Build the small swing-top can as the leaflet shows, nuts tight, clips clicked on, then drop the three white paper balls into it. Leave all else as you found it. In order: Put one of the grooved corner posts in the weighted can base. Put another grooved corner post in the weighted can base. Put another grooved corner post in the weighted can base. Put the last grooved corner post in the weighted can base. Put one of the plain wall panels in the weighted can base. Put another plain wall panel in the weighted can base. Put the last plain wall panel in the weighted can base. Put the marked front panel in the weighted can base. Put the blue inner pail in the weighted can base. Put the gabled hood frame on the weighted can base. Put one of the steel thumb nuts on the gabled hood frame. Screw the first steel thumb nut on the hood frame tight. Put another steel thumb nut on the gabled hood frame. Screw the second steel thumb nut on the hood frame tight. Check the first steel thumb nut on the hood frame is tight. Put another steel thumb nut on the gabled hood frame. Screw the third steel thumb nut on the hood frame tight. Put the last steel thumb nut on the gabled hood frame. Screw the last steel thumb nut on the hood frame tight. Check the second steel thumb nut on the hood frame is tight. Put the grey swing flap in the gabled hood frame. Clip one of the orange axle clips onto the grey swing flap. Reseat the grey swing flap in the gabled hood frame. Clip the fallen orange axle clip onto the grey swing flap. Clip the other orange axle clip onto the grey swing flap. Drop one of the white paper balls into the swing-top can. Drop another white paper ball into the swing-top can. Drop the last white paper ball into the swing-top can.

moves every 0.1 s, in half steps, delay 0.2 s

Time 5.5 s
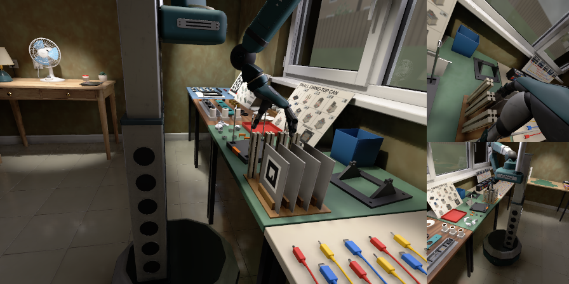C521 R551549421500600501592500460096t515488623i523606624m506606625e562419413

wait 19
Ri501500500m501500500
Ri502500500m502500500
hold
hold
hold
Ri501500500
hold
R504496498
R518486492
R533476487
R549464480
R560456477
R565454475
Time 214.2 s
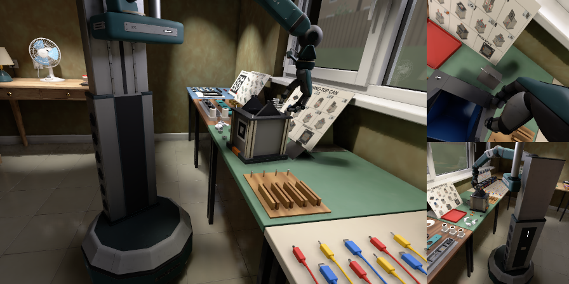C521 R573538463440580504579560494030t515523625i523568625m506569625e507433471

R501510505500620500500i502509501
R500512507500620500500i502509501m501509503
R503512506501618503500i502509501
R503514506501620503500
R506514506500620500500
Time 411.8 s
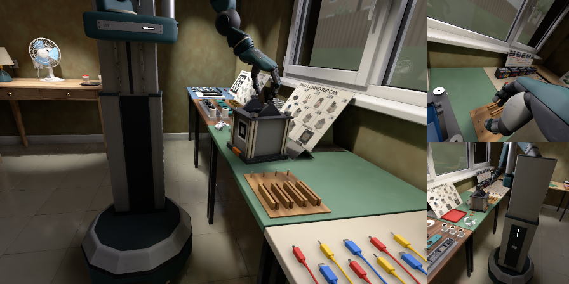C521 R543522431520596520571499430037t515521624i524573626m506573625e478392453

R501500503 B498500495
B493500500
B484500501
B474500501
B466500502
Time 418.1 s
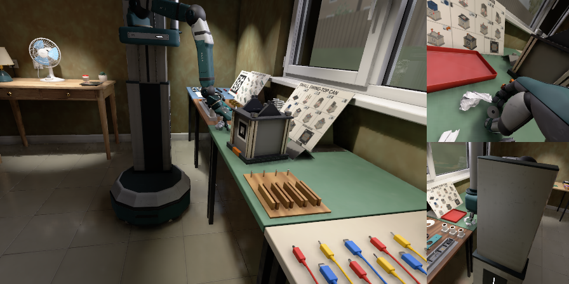C521 R530590539523595520568499426035t515522624i524572625m506571624e478456557

Rt500503500i500495500m500496500
Rt500506498i500496499
Rt501517495i499492498m499493498
Rt503526490i498488495m499489495
Ri498486495m499488495
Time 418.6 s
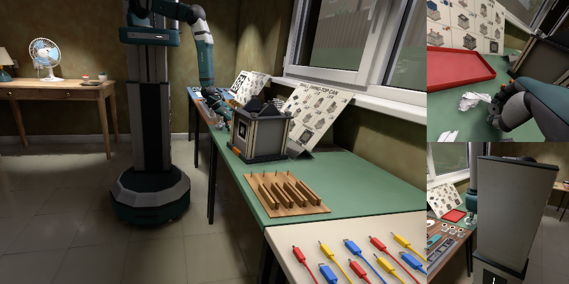C521 R530590539523595520567499426020t515530624i524565626m507565625e478456556

Rt504524491i498485495
hold
hold
R489490498502502501500m499490497
R482472492502504501500
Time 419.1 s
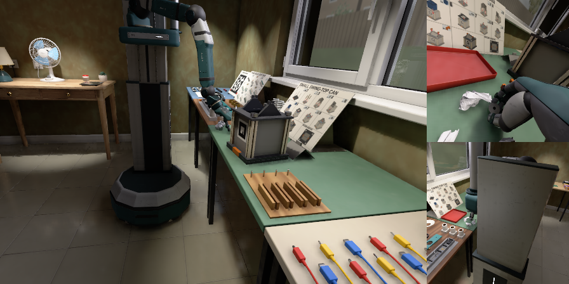C521 R530590539523595520567499426016t515532623i525565625m506563623e478456557

R488454489t503519493i497487496m500492497
R493444492500502500500t503513496i498491498m500496499
R498436487500502500500
R499432474500504500500t502513496
R500432452502510501500t502511497m500496498
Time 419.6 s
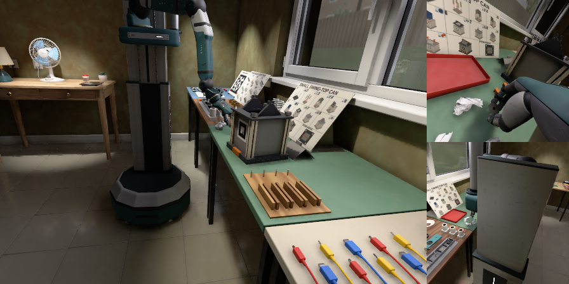C521 R528580537523595520566500424017t515532624i524566625m506562624e478446555

R500430433502512501500t502510497i498491497
R498430423500514500500t502511497
R499430421500514500500t501510497i498492498m500498499
R500430419500512500500t501512497
R500428419499512502500t502513496m500497499
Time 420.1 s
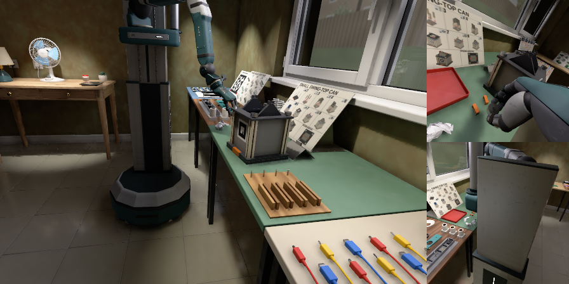C521 R528561521525595518557500418018t516531624i524565625m506562624e474429549

R499428418500512500500i499491497
R498430420500512500500
R498432420500512500500t502512497
R499434421500510500500
R499458430500508500500
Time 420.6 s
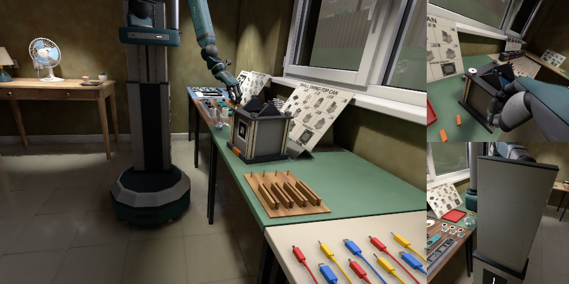C521 R528542500527595515548500412017t515531624i524565625m506563624e465416543

R497490445500508500500
R497522468
R500540488
R498530496
R497510501500500500500
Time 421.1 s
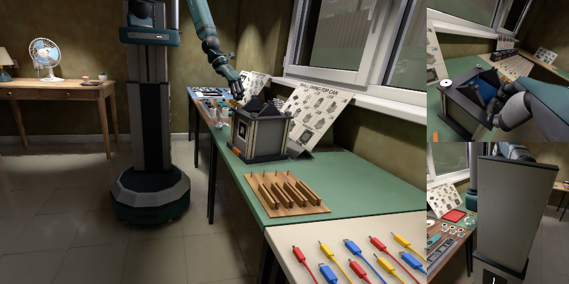C521 R528538486527595513542501409018t515531624i524565625m506562624e461415538

R497500501t501511497
Ri498492498
hold
Rm500497500
hold
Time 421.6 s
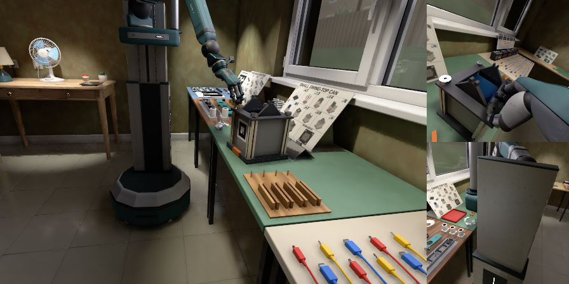C521 R528541486527595513542501409018t515531624i524565625m506562624e462418537

hold
hold
R498500499t502510497i499492498m500498499
R495502497498500499500t502509497
R495504497i499493498
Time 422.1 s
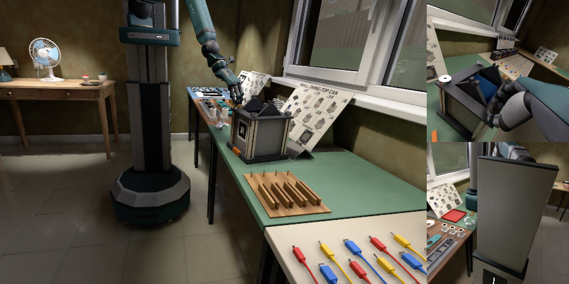C521 R528541486527595513542501409018t515531624i523565625m506563625e462418537

R498506499
R500506500i499492498
R500504500t501511497m500497499
R500504500t501512497i499491498
R500506500t501513496i499490497m500496498
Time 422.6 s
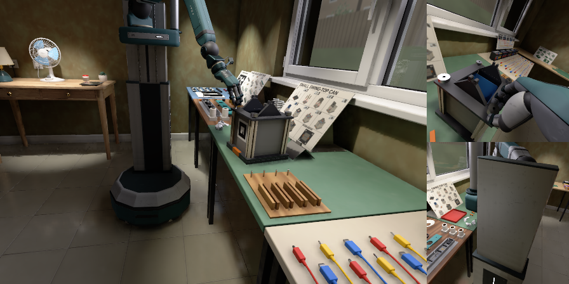C521 R527542485528595513542500409018t515531624i524565625m506562625e462419537

R500504500
Ri498491497
hold
hold
R500502500
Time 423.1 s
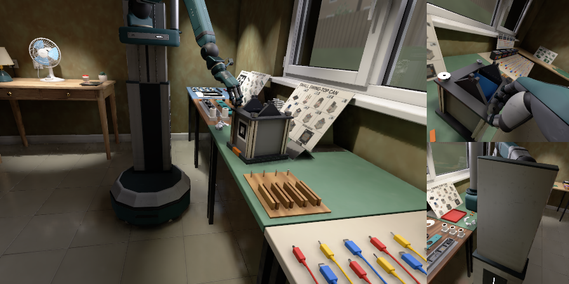C521 R527543485528595513542500409017t514531624i524565625m506562624e462420537

R500506500
R500508500
R500506500
Rt503515496i499491497
R499504497t503518495i499489497m500495499
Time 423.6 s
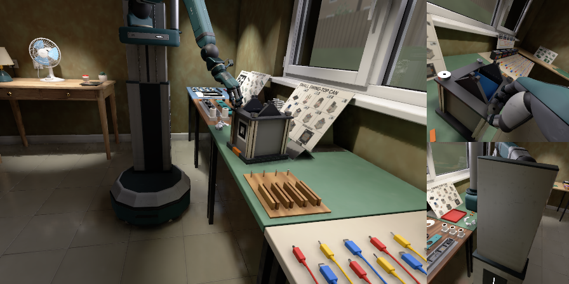C521 R527544485528595513542500409017t514531624i523564625m506562624e462421537

Rt504521493i498488496m500494498
R498502499
hold
Rt502515496i499491498m500496499
Rt501505499i500497499m500499500
Rt500499500i500501500m500501500
Rt500497500i500503500m500503500
Rt500495500i500505500m500505500
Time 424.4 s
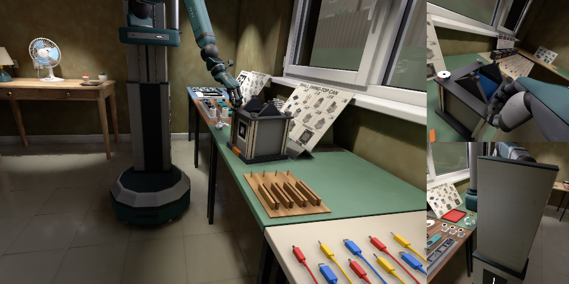C521 R527544485528595512542500409018t515530624i524565625m506561624e462421537

R500502500t500494500i500506500m500508501
Ri500503500m500506501
Rt500498500
R500496500m500502501
R500480500
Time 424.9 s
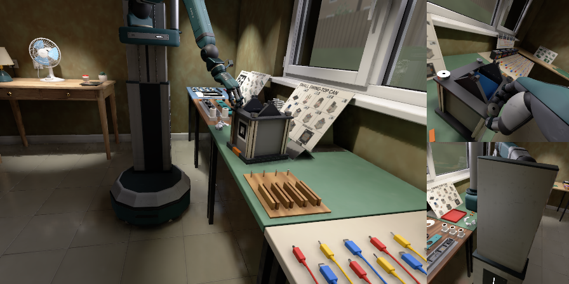C521 R527544485528595513542500409031t515524624i524571625m506568625e462422536

R500462500497494505500
R500464500487464527500
R499478502475430550500
R499486497470410559500
R499492497471404557500
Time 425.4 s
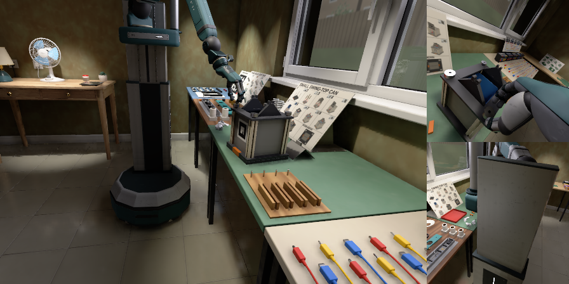C521 R526538485512599509558501419032t515523624i524570625m506570626e461417538

R501496498473402554500
R501496498477400551500
R502494497479398548500
R502496497483396546500
R505496496485394542500
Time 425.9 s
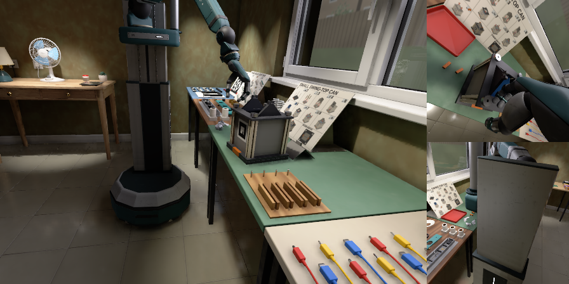C521 R525536483470592476595527484032t515523624i524570625m506570626e464419539

R505496496489392540500
R505496496492392537500
R505498499494392534500
R507498500499392530500
R507502500503392527500
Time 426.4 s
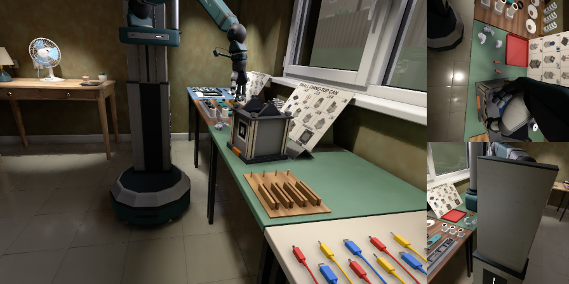C521 R527535481487575435544563564032t515523624i524570625m506570626e467426540

R507506500507392525500
R506514501510398519500
R504520500507438511500
R501522498502486504500
R498514499500546500500
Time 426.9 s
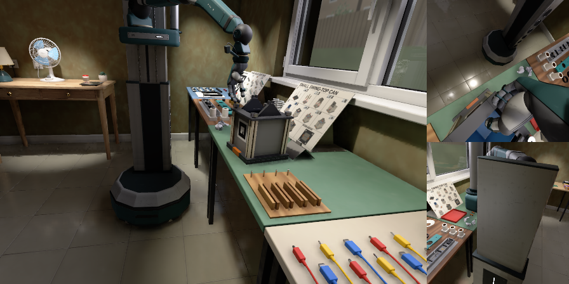C521 R530536481529579446464561570032t515523624i524570625m506570626e468434540

R497512498498594499500
R496510495498616499500i500502501m500504501
R498510496498618499500
R499510497498610499500i500503501m500505501
R498510499498602499500m500505501e485596505
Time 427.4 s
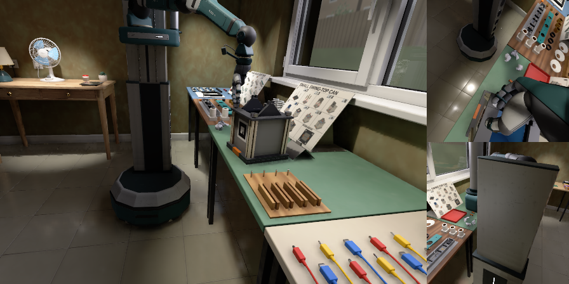C521 R528538481493580441508560580030t515523624i524568625m507568625e469444540

R495508501498576499500i500505500e486574504
R496508500498538499500e490532501
Ri501506501m500506502e497506501
hold
Rm500506502
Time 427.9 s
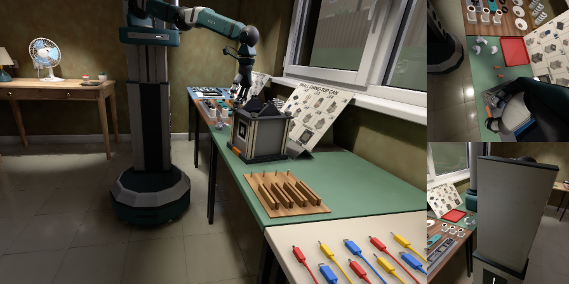C521 R526538482459580456554560558030t515523624i523569625m507569624e467461541

R498510499i501506501m500506502
Rm499507502
R498502499e505480496
R498488499i501507501e509444492
R500468500e509418492
R500448500i501501500m500502501
R501440510500496500500i500496499m501496499
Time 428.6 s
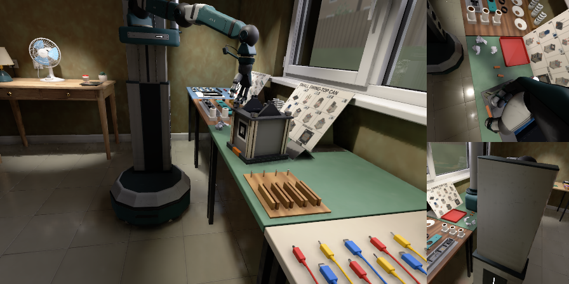C521 R525537482459580456554560558035t515523624i524573626m506573626e467455540

R503446527500488500500
R506462550500478500500m500496499
R508482567500470500500i499498500
R506498573500464500500
R506502573500464500500
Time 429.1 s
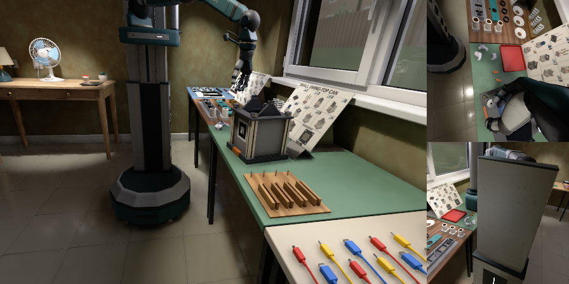C521 R527524488463580452549560563033t515523624i524571625m507572626e469431542

R506504573502464501500
R508504574502464501500
R508502574500464500500
R507502571500464500500
R505502572502464501500
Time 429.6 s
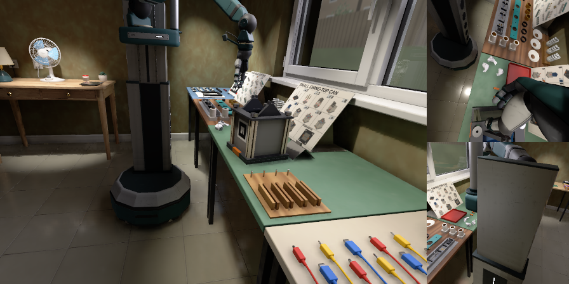C521 R529524507481580443525560576032t515523624i523570625m506571626e472416552

R503502571502464501500
R501504570500464500500
R500504567500464500500
R498502568500464500500
R496502567500464500500
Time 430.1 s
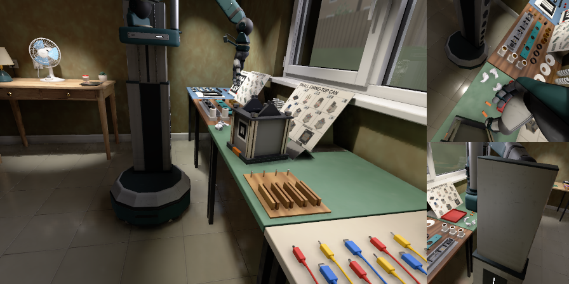C521 R532525527502580440498560580032t515523624i523570625m506571626e473408562

R494502566500464500500
R492504565502464501500
R490504566501464503500
R488504565500464500500
R487502562500462500500
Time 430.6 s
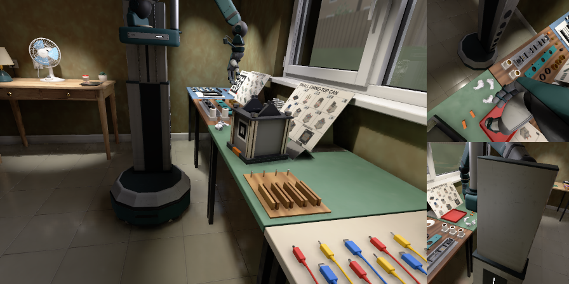C521 R531526546522580444471560574032t515523624i523570625m506571626e474401572

R486502561500462500500
R483504562500464500500
R483502562500464500500
R482502559500464500500
R482502559500464500500
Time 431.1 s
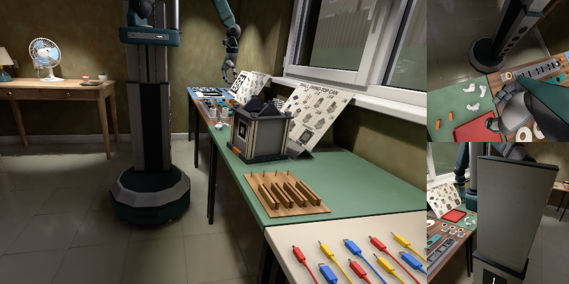C521 R528527563541580455447560559032t515523624i523570625m506571626e473397581

R480504558499464502500
R480504558499464502500
R480502558500464500500
R481502556500464500500
R483502550500468500500
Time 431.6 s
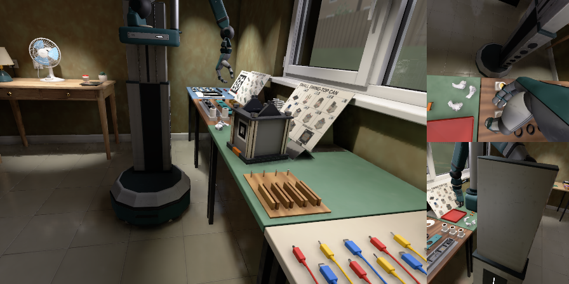C521 R524528580553580472430560538032t515523624i523570625m506571626e472393590

R487502539500474500500
R493502524500484500500
hold
R499500502
hold
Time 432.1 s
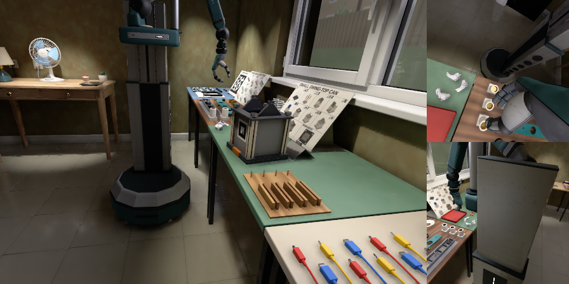C521 R520528593559580486422560518032t515523624i523570625m506571626e470391596

hold
B502500501
B508500501
B517500500
R500500496 B527500500
B535500500
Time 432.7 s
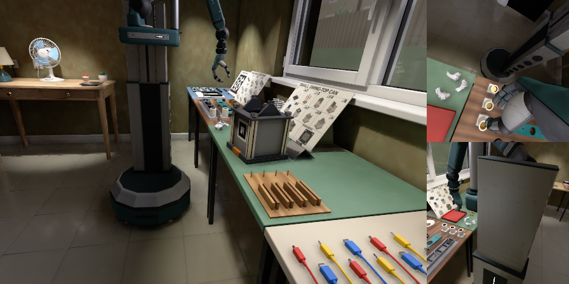C521 R520528592559580486422560518032t515523624i523570625m506571626e470391595

B543500500
B551500500
B557500500
B561500500
B565500500
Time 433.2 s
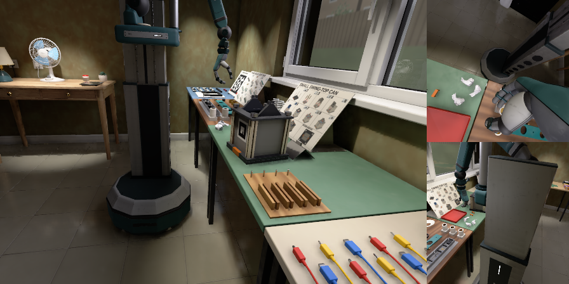C521 R522528575559580486422560518032t515523624i523570625m506571626e473391575

B568500500
B569500500
B569500500
B568500500
B564500500
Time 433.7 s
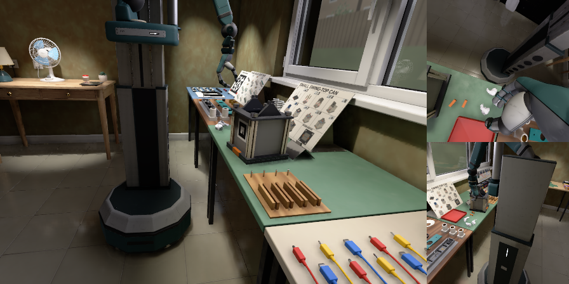C521 R527528536559580487422560518032t515523624i523570625m506571626e477391539

B561500500
B556500500
B550500500
B542500500
B534500500
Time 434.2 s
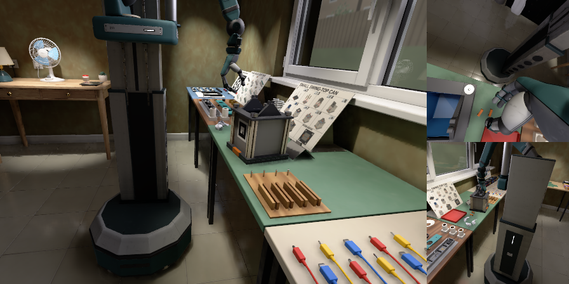C521 R530528504559580487422560518032t515523624i523570625m506571626e481391505

B526500500
B517500500
B508500500
hold
hold
